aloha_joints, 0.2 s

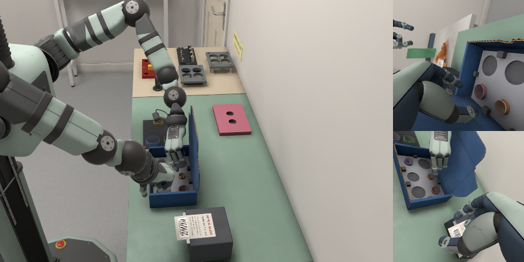R joints 148 19 6 107 -13 -28 -43, 487 -158 187, -20 5 -98, 67 73 -10, 22, tips 13 15 104, 13 63 105, 6 37 63, -9 34 55. L joints 121 25 31 102 -7 -15 -106, 513 47 91, 32 -12 -94, 11 99 -9, 24, tips 12 -14 105, 13 -64 105, 5 -37 59, -9 -34 53. Torso joints 798. Base. Camera 666 -789 878, -10 78 -61, 99 15 3
[2.104, 0.429, 0.542, 1.783, -0.115, -0.266, -1.857, 0.29, 0.012, -0.014, 0.105, 0.013, -0.064, 0.105, 0.005, -0.037, 0.059, -0.009, -0.034, 0.053, 2.588, 0.330, 0.098, 1.874, -0.226, -0.497, -0.758, 0.28, 0.013, 0.015, 0.104, 0.013, 0.063, 0.105, 0.006, 0.037, 0.063, -0.009, 0.034, 0.055, 0.798, 0.000, 0.000, 0.000]

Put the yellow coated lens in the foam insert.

[2.175, 0.589, 0.490, 1.874, -0.060, -0.339, -1.802, 0.29, 0.013, -0.015, 0.105, 0.013, -0.064, 0.105, 0.005, -0.037, 0.062, -0.009, -0.034, 0.056, 2.583, 0.330, 0.098, 1.874, -0.227, -0.492, -0.760, 0.28, 0.013, 0.015, 0.104, 0.013, 0.062, 0.105, 0.006, 0.037, 0.063, -0.009, 0.034, 0.055, 0.800, 0.000, 0.000, 0.000]
